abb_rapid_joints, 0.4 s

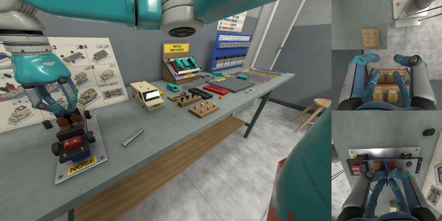R joints 78 20 -66 76 76 -92 121, 489 -20 107, 4 1 -100, 61 -79 2, 10, tips 0 -10 123, 12 0 123, 0 13 122, -11 0 123. L joints 116 81 -105 127 -69 74 -80, 353 279 239, 0 0 -100, -78 -62 0, 44, tips 0 29 123, 29 0 123, 0 -28 123, -29 0 123. Torso joints 486. Base. Head -41 32. Camera 145 -58 251, 64 -55 -53, -65 -76 0
T_ROB_R: MoveAbsJ [78.5,19.6,-65.9,75.7,76.0,-91.8,121.2], vmax, fine, tool0;
T_ROB_R: g_MoveTo 10.0;
T_ROB_R: Set_thumb [0.0,-10.5,122.7];
T_ROB_R: Set_index [12.1,0.0,122.8];
T_ROB_R: Set_middle [0.0,12.9,121.9];
T_ROB_R: Set_ring [-10.5,0.0,122.6];
T_ROB_L: MoveAbsJ [116.5,81.0,-105.5,127.4,-68.5,74.4,-80.2], vmax, fine, tool0;
T_ROB_L: g_MoveTo 43.8;
T_ROB_L: Set_thumb [0.0,28.8,123.1];
T_ROB_L: Set_index [28.8,0.0,123.0];
T_ROB_L: Set_middle [0.0,-28.4,123.0];
T_ROB_L: Set_ring [-28.7,0.0,123.2];
Set_torso [485.7];
Set_base [0.0,0.0,0.0];
Set_head [-40.5,31.9];

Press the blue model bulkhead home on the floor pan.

T_ROB_R: MoveAbsJ [79.4,20.0,-65.1,76.1,76.7,-93.0,121.3], vmax, fine, tool0;
T_ROB_R: g_MoveTo 17.0;
T_ROB_R: Set_thumb [0.0,-15.4,123.5];
T_ROB_R: Set_index [14.7,0.0,122.6];
T_ROB_R: Set_middle [0.0,15.4,123.2];
T_ROB_R: Set_ring [-14.4,0.0,123.3];
T_ROB_L: g_MoveTo 44.0;
T_ROB_L: Set_thumb [0.0,28.9,123.1];
T_ROB_L: Set_index [29.2,0.0,123.4];
T_ROB_L: Set_middle [0.0,-29.4,123.5];
T_ROB_L: Set_ring [-29.2,0.0,123.4];
